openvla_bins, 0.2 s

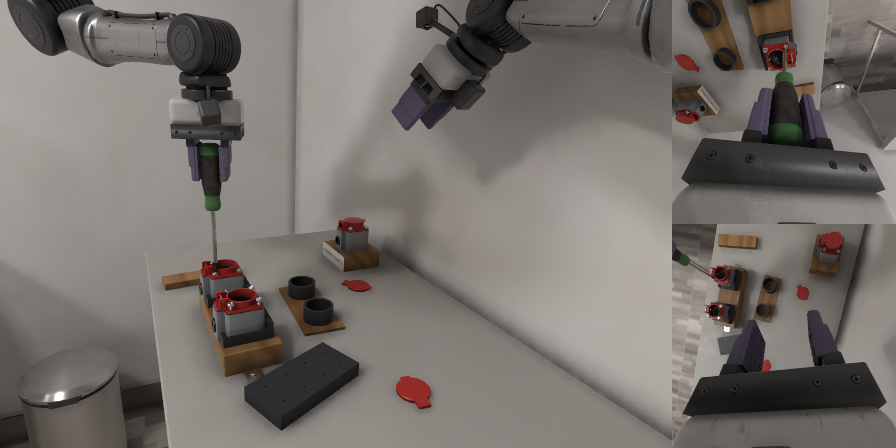R 120 -163 623, -51 55 66, 70 -19 69, 50. L -187 -79 625, -5 94 33, -99 -1 -12, 29. Base. Camera 372, 4 -95 -30

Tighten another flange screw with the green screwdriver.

128 128 128 128 128 128 135 128 127 127 130 98 119 0 128 128 128
